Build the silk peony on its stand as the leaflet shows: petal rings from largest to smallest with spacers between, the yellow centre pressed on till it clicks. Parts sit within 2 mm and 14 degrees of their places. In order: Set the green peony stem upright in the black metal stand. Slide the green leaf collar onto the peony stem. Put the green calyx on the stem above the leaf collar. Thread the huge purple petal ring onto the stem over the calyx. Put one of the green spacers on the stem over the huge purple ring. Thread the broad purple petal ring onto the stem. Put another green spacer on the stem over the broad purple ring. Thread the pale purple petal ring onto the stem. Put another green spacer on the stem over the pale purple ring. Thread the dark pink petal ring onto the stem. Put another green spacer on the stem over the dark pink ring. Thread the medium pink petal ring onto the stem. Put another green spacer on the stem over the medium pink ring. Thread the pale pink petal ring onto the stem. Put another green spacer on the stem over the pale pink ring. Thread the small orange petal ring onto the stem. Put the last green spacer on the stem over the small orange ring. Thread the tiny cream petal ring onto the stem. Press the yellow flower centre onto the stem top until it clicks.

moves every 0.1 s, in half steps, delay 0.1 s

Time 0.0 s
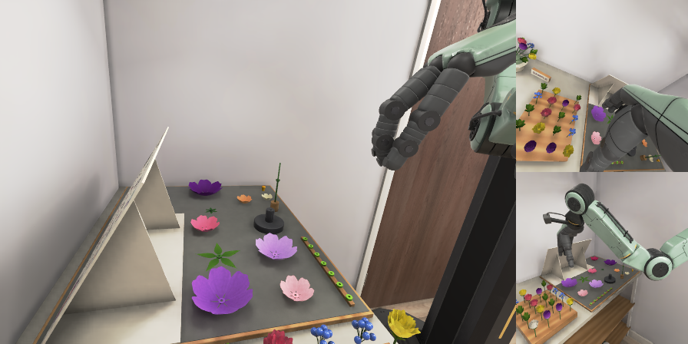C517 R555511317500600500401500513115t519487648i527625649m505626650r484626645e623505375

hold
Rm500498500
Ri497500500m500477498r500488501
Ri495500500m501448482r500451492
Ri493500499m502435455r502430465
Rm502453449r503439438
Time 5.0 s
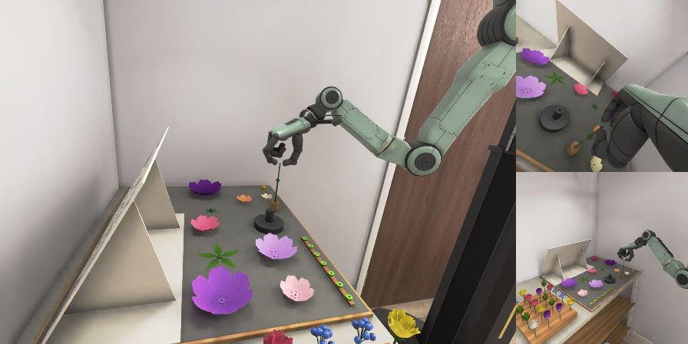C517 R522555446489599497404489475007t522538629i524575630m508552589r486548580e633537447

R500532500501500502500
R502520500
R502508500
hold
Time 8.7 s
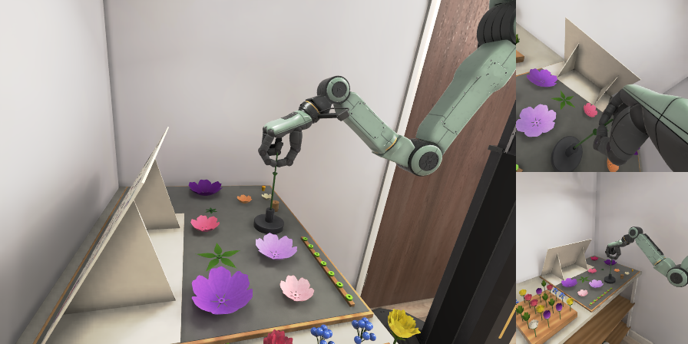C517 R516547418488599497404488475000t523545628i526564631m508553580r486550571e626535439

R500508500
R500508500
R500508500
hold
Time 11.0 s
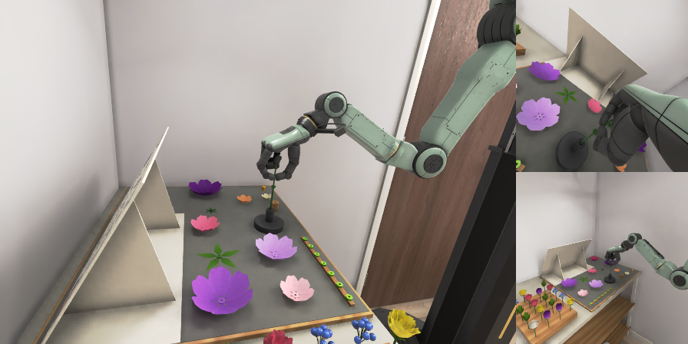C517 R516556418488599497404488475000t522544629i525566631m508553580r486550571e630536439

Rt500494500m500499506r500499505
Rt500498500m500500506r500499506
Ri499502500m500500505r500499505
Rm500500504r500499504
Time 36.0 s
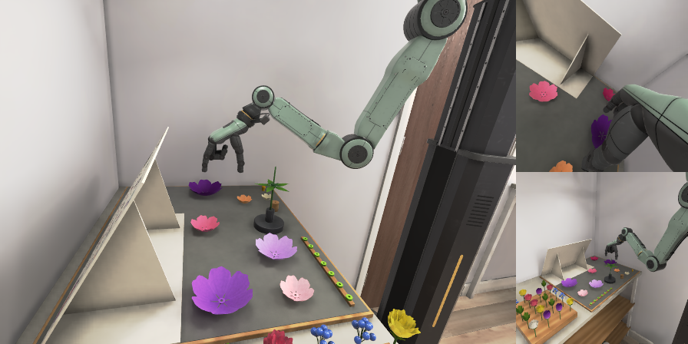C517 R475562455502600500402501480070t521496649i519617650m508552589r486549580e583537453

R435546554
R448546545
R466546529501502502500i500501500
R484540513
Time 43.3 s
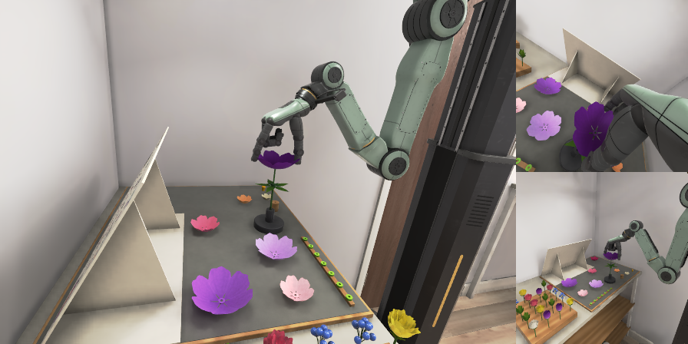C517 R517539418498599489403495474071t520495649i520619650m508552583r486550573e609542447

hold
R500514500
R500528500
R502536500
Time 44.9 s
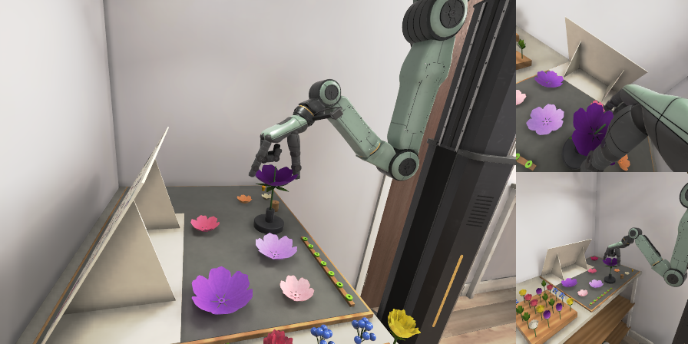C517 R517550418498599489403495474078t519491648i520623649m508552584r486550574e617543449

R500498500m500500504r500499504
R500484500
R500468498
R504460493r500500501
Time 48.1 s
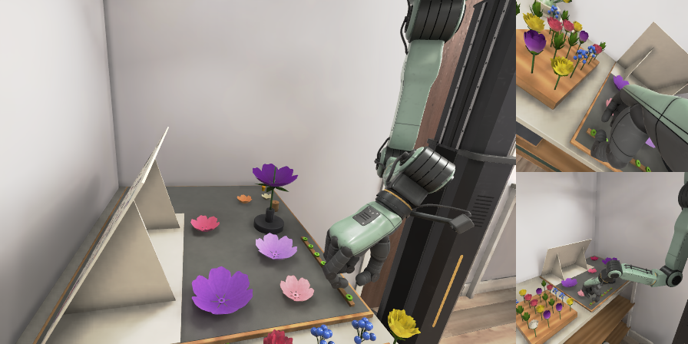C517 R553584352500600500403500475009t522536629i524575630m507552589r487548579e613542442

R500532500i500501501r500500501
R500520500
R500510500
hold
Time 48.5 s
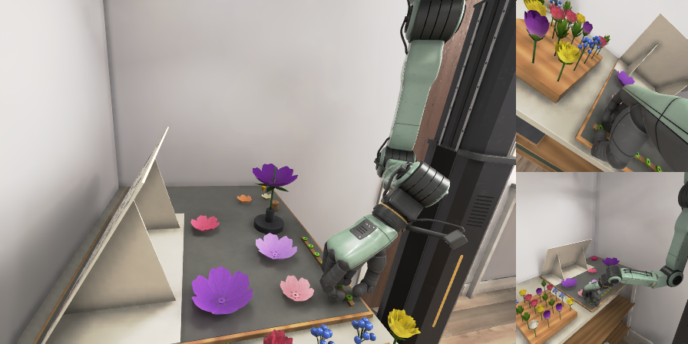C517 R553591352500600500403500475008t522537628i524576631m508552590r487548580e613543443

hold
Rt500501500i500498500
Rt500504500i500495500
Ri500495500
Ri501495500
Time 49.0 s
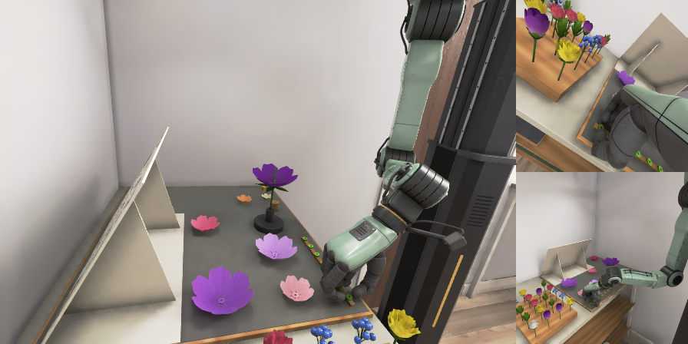C517 R553591352500600500403500475006t522538628i524575631m508552590r487548580e613543443

Ri501494500
Rt500502500
Rt500503500i500494500
Rt500499500i500499499
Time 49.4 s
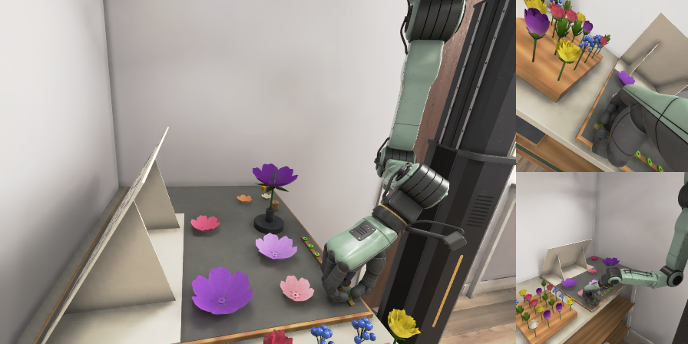C517 R553591352500600500403500475000t522541629i525568631m508552590r487548580e613543443

Rt500500499i500498498m500500498r500500498
Rm500500497r500500497
R500498500t500502499i500498499
Ri500498500m500500497r500501498
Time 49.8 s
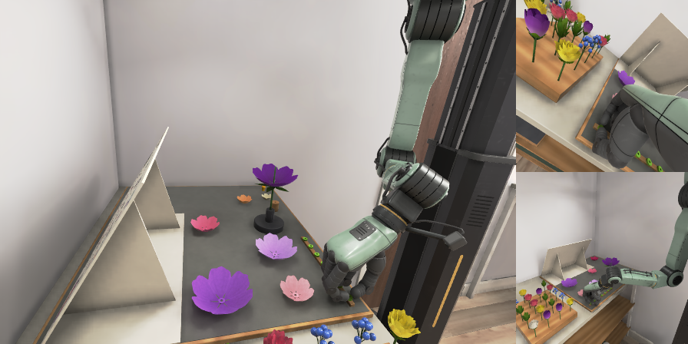C517 R553591352500600500403500475000t522541628i525567630m508552588r487548578e613543443

R500494500r500501498
R500480500
R499466504
R492456515
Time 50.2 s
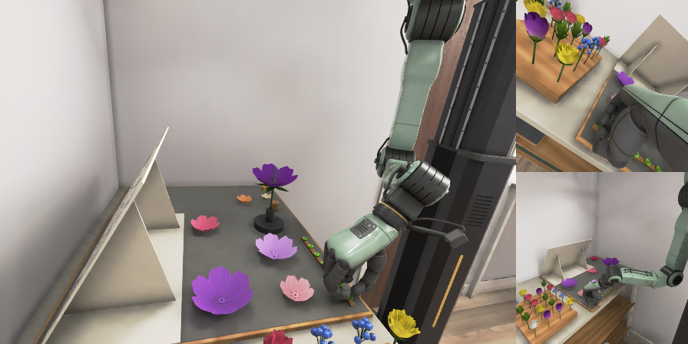C517 R553589352500600500403500475000t522541628i525566631m508552585r487549576e613543443

R484450529
R473444549
R465440565
R459442574
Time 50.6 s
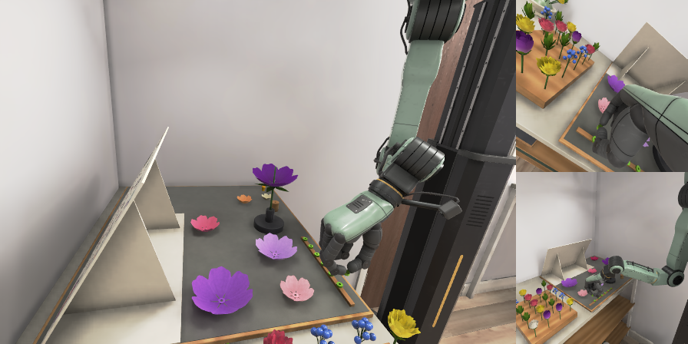C517 R549578358500600500403500475000t522541628i525566631m508552585r487549575e614543445

R456444576
R458446578
R458446578
R458446578
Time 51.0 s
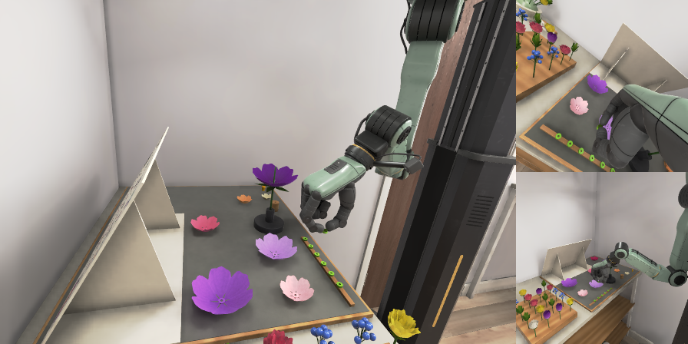C517 R540565375501600499403500474000t522541628i525566631m508552585r487549575e616543449

R456446578
R456446578
R456448578
R455450580
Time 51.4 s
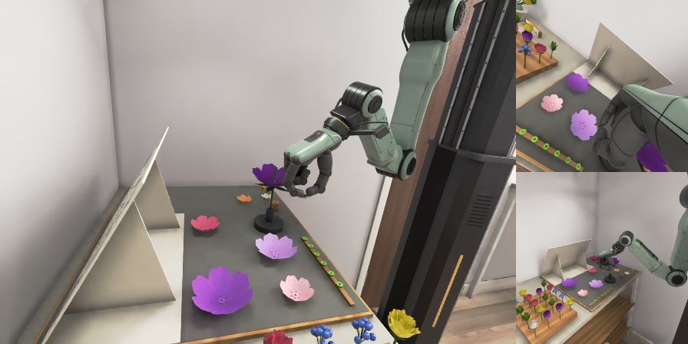C517 R531553392501600499403500474000t522541628i525566631m508552585r487549575e616543449

R455454581
R456460578
R460468570
R468476554
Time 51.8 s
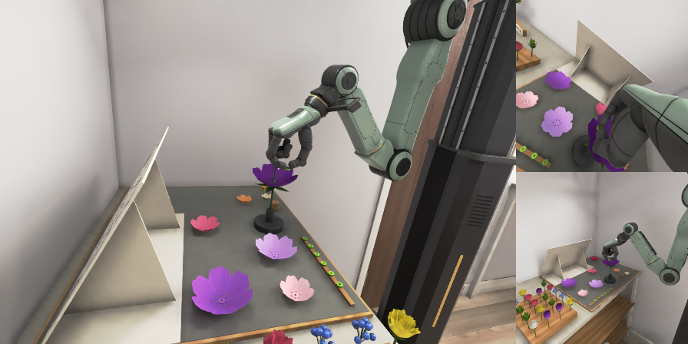C517 R521543410500600499403500474000t522541628i525566631m508552585r487549575e609542446

R478482538
R489492520
hold
R500500500
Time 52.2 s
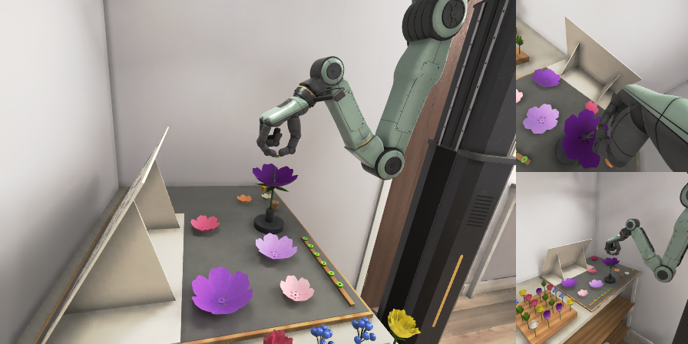C517 R516539419500600500403500474000t522541628i525566631m508552585r487549575e603542445

hold
R500502500
R500512500
R500524500
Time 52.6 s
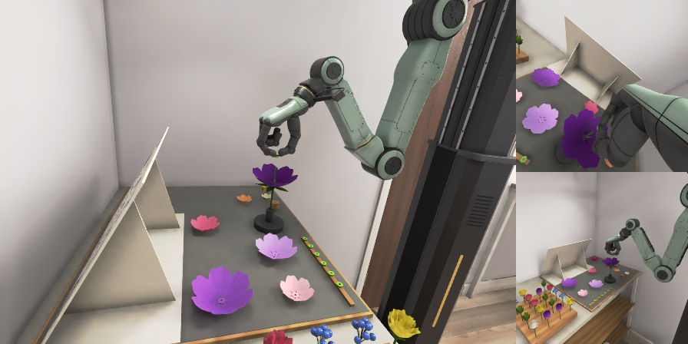C517 R516539419500600500403500475000t522541628i525566631m508552585r487549575e603542445

R500526500
R500520500
R500516500
R498512500
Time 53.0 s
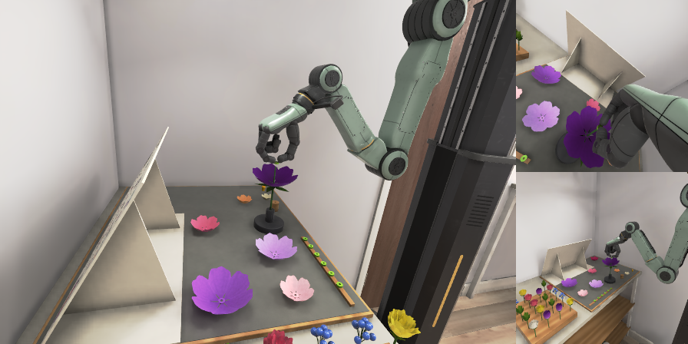C517 R516544419500600500403500475000t522541628i525566631m508552585r487549575e607542446

R498508500
R500506502
R500506502
R500506500
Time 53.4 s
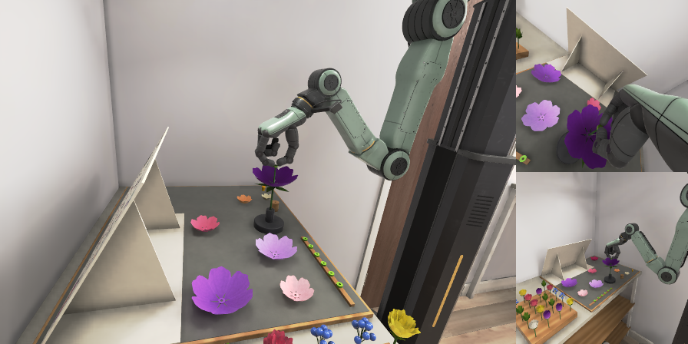C517 R516546419500600500403500475000t522541628i525566631m508552585r487549575e609542447

hold
hold
R500500500
hold
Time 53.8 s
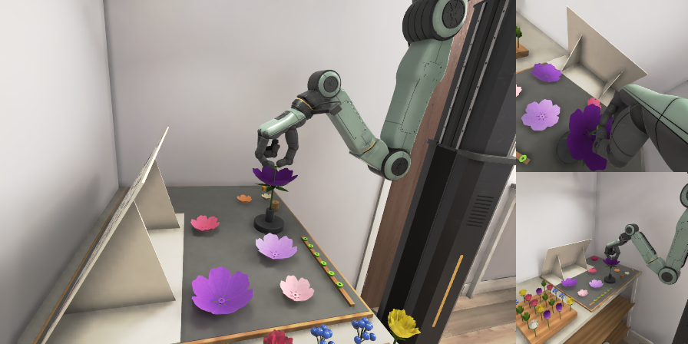C517 R516547419500600500403500475000t522541628i525566631m508552585r487549575e609542447

hold
R500518500
R500534500
R502538500
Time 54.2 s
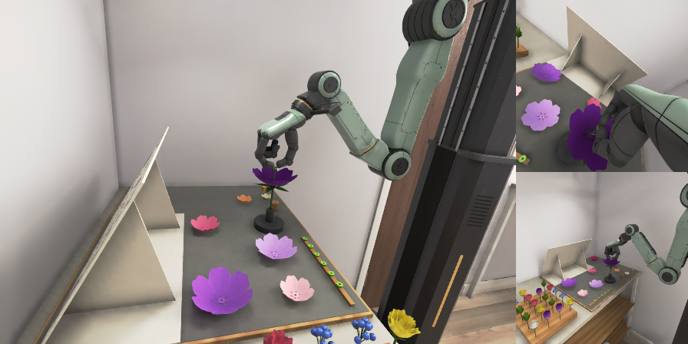C517 R515549419500600500403500475000t522541628i525566631m508552585r487549575e610543447

R502530500t500501500
R500518500i500499500
Rt500499500i500501500
hold
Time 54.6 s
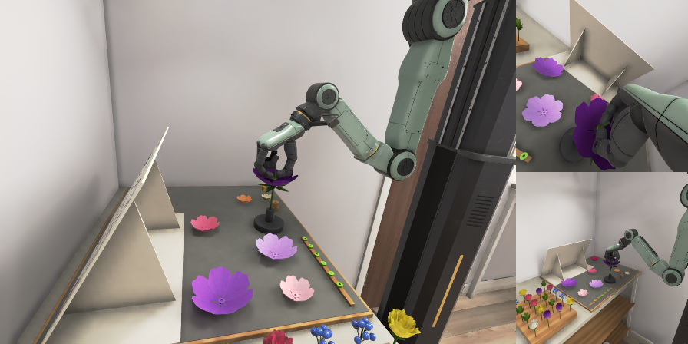C517 R516555419500600500403500475000t522541629i525566631m508552585r487549575e615543448

Rt500498500i500502500
Rt500497500i499506500m500500502r500500502
Rt500499500m500500503r500499503
Rr500499503
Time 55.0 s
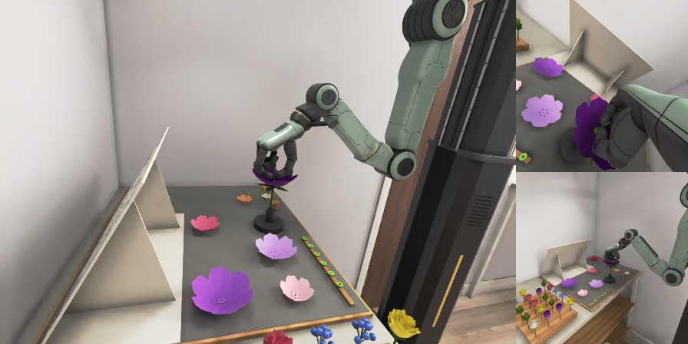C517 R516555419500600500403500475002t522539628i525568631m508552586r487549576e615543448

R500498500t501502500m500500502r500499502
R500484500t500502500
R500466500t500499500i500502500r500500501
R500450500t500495500i499505499m500501501
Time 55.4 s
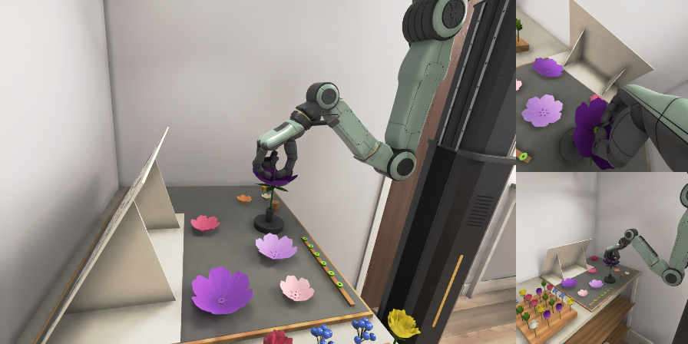C517 R516554419500600500403500475003t522540628i524572631m508552589r487548579e614543448

R499444496t500492500i499508499
R495452480t500490501i499510500
R489466460t500489500i499511500
R483484436t499489502i498511502
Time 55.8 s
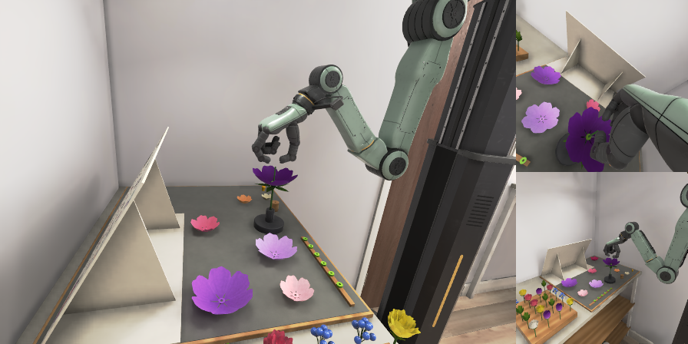C517 R515543417500600500403500475015t522532629i523580630m508553590r487548580e606542446

R478502416t496489508i497510507
R474516405t496489514i497509512
R472528404t498489516i498511517
R470538406t503490512i500507512
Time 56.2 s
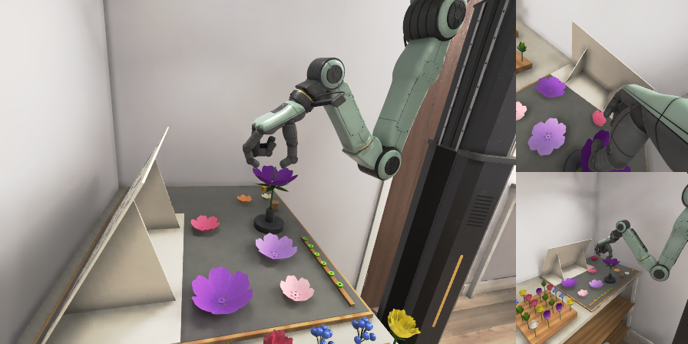C517 R511542400501600501403501475036t519519637i520594638m508553590r487548580e597541440

R469542410t503491506i500509506
R469546410t502489502i500510501
R467548409t501489500i500513500
R467550411t501488500i500512500
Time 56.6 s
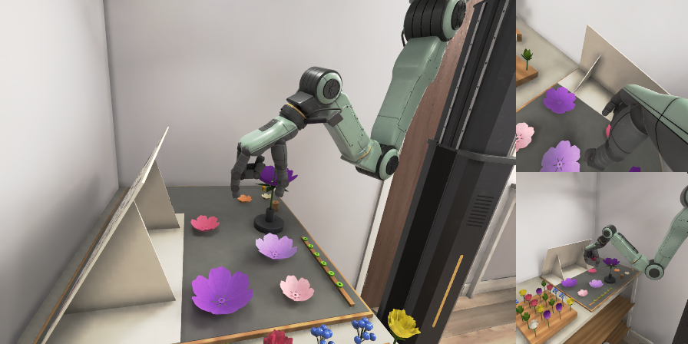C517 R504551380501600501403501475055t521506649i519607650m508553590r487548580e592539433

R469550412t498489500i500509500
R468550414t498489499i500509499
R470552416
R471554425
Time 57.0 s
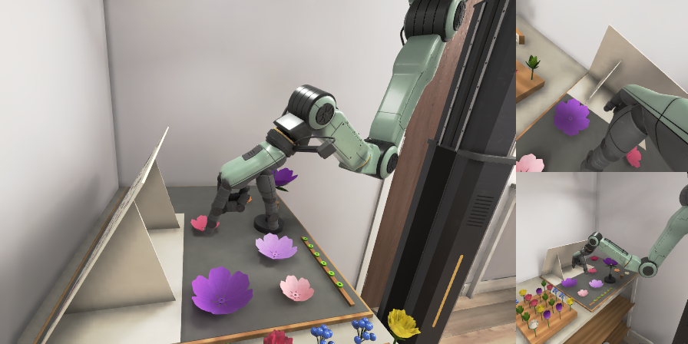C517 R497562360501600501403501475078t520490649i519622649m508553590r487548580e586535424

R477552436
R485548459
R492540482
R497524497
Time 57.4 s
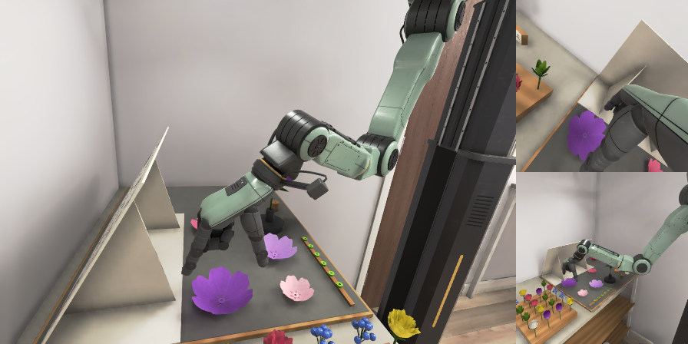C517 R492573346501600501403501475082t520487648i519623649m508553590r487548580e581531416

hold
hold
hold
R500522502
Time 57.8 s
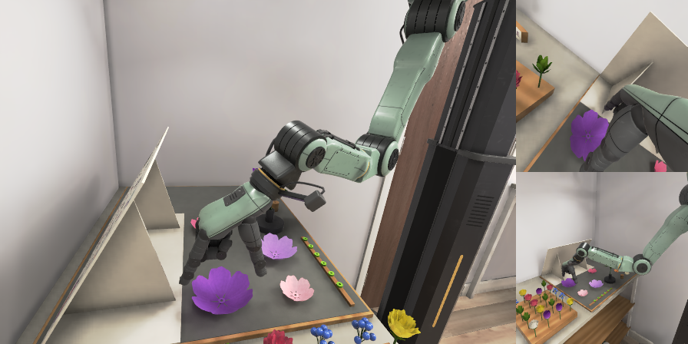C517 R492576346500600500403500475082t520487648i519623649m508553590r487548580e581531416

R500540502
R501542502
R500532500
R500518500
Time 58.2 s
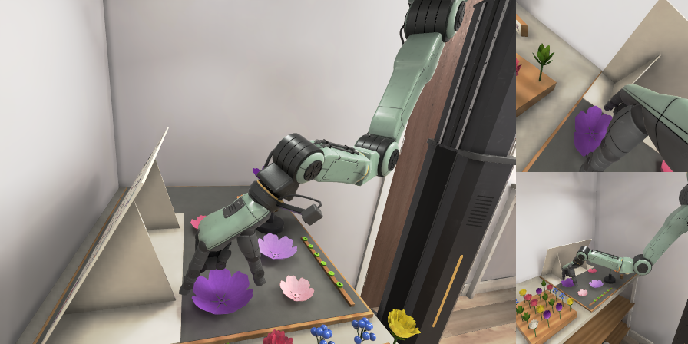C517 R492583346500600500403501475082t520487648i519623649m508553590r487548580e582532417

hold
R502500500
Rt500501501i500498501
R500500500t500505501i500494501
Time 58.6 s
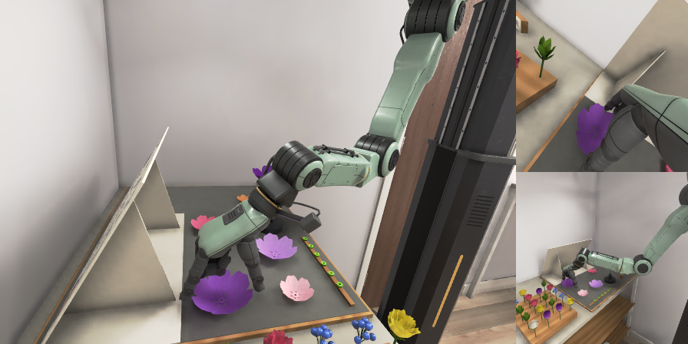C517 R492585346500600500403500475082t520487648i519623649m508553590r487548580e582532417

Rt500508501i500491501
Rt500511501i500490500
Rt500510501i500490500
Rt500505501i500494500
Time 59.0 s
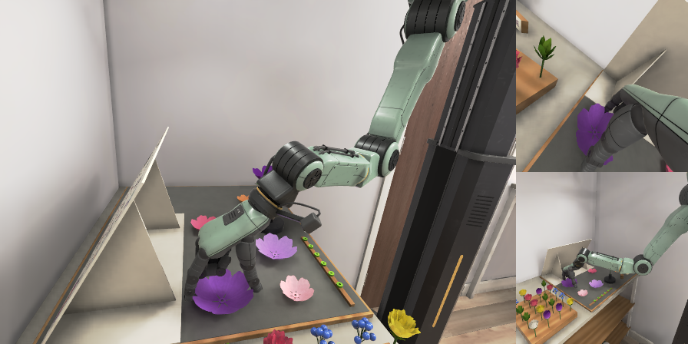C517 R492585346500600500403500475070t520494648i519613650m508553590r487548580e582532417

Rt500497500i500498501m500500499r500500499
Rm500500496r500500497
Rt499502500i500495500r500500496
Rt500504500i500495500m500500496
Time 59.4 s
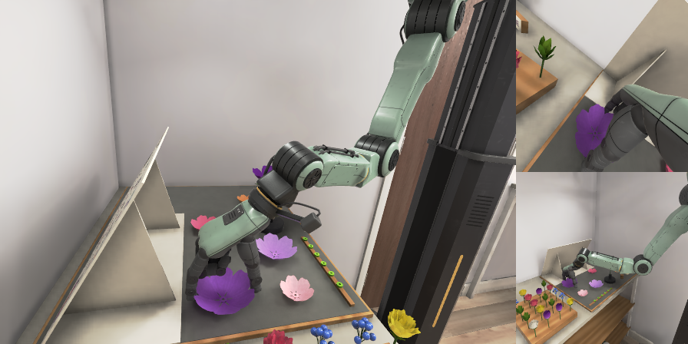C517 R492585346500600500403500475070t520493649i519611650m508553588r487548578e582532417

R500496500m500500497r500501497
R500484500m500500497
R501468502t500503501r500501498
R503456513
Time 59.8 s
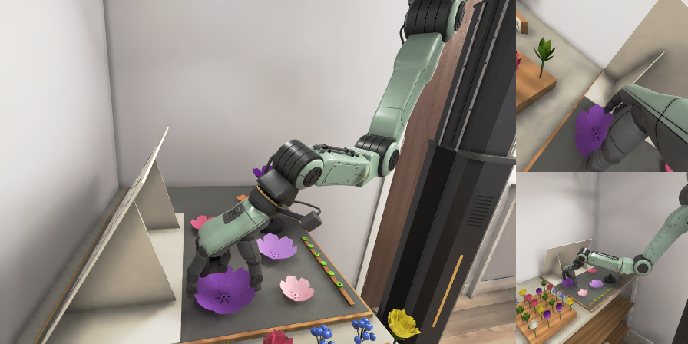C517 R492584346500600500403500475068t519494649i519609650m508553584r487549574e582532417

R503448528
R506442549
R511438565
R512438575
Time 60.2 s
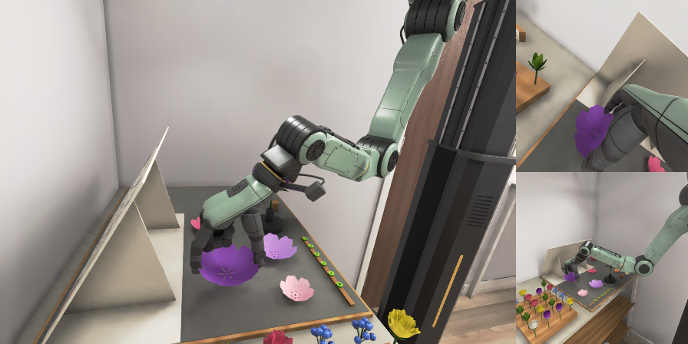C517 R493572352500600500403500475068t519494649i519609650m508553583r487550573e584533420

R513438580
R513440580
R513440580
R511440581
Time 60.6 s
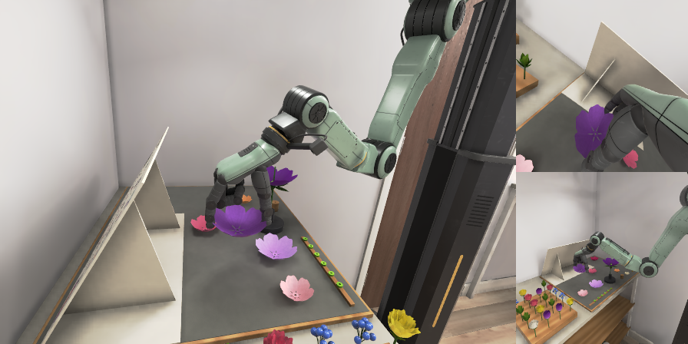C517 R496559368500600499403500475068t519494649i519609650m508553583r487550573e587537428

R513442582
R513444582
R513448586
R517456589
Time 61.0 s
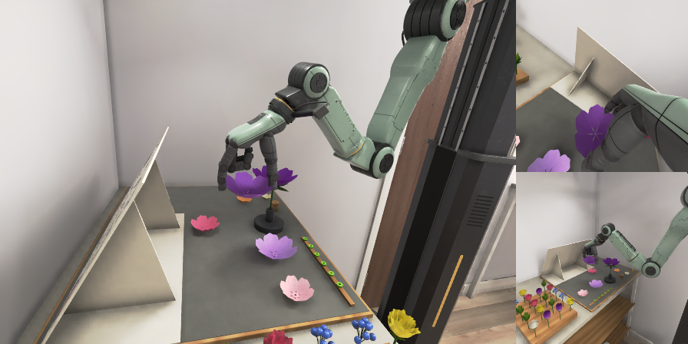C517 R498546386500600499403499475068t519494649i519609650m508553583r487550573e588538433

R518464591
R517472589
R515480580
R513486563
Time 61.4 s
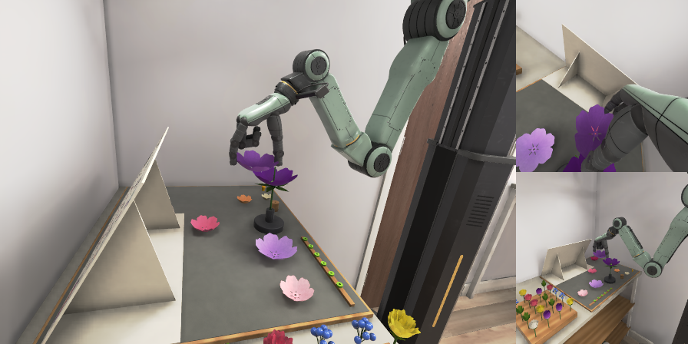C517 R502537405500600499403499475068t519494649i519609650m508553583r487550573e589539439

R510492544
R505496522
hold
hold
